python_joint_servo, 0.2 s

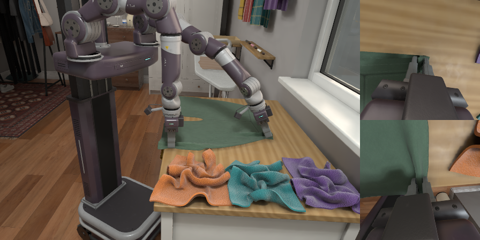R joints -14 56 24 98 3 1 -22, 393 -108 174, 1 1 -100, 54 -84 0, 17. L joints -5 91 10 28 -27 29 48, 698 181 180, 43 18 -88, 37 -93 -1, 17. Torso joints 820. Base. Camera 832 -830 680, -44 79 -43, 86 50 3
right.servo_j([-0.238, 0.969, 0.424, 1.712, 0.048, 0.021, -0.383])
right.gripper.move(0.017)
left.servo_j([-0.087, 1.580, 0.173, 0.490, -0.466, 0.502, 0.834])
left.gripper.move(0.017)
torso.move(0.820)
base.move(0.000, 0.000, 0.000)

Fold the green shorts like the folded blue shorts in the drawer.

right.servo_j([-0.253, 0.973, 0.435, 1.704, 0.067, 0.023, -0.387])
right.gripper.move(0.009)
left.servo_j([-0.078, 1.555, 0.205, 0.505, -0.486, 0.482, 0.856])
left.gripper.move(0.012)
